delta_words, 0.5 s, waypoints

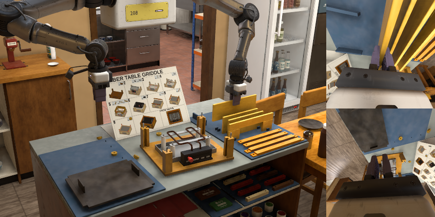R -232 513 1340, 0 100 -1, -42 1 91, 13. L 350 708 1785, 0 100 0, 51 0 -86, 10. Base. Camera 846, 0 38 92, 100 0 0

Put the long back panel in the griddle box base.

R right 0 L left 64 up 85 near 34 cw 1 close 10
